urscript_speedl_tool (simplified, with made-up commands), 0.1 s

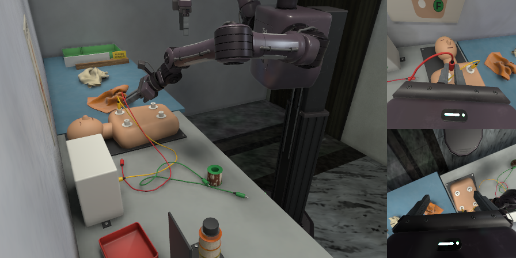R -39 232 1260, 0 100 0, 17 0 -98, 110. L -248 448 1027, -82 56 10, -1 -18 98, 13. Base. Camera 1448, 0 49 87, 100 -1 0

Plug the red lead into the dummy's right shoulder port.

right: speedl(in_tool([0.000, 0.000, 0.000, 0.00, 0.00, 0.00]), a=5)
right: rq_move(0)
left: speedl(in_tool([-0.080, 0.008, 0.061, 0.13, 0.21, 0.53]), a=5)
left: rq_move(254)
set_base([0.000, 0.000, 0.00])
